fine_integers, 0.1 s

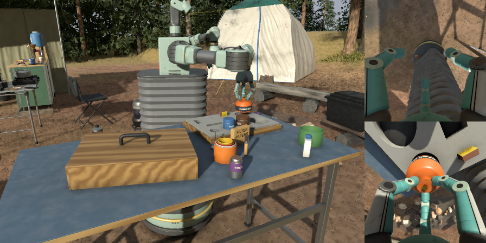R 399 -212 135, 3 3 -100, -78 62 -1, 27, tips 0 -22 146, 19 11 146, -18 11 146. L 303 386 240, 0 0 -100, 96 -28 0, 85, tips 0 51 147, 44 -26 146, -44 -25 147. Base. Camera 58 -1594 462, 0 95 -32, 100 0 -2
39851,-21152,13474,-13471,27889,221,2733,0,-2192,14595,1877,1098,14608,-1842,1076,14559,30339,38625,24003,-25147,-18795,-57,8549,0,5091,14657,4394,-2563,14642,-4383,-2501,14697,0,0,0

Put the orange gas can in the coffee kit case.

39980,-21142,11912,-13435,27833,269,1237,0,-99,13510,-570,-473,13095,526,-395,13071,30342,38624,23996,-25144,-18788,-57,8606,0,5140,14656,4422,-2587,14643,-4416,-2509,14698,2,3,4
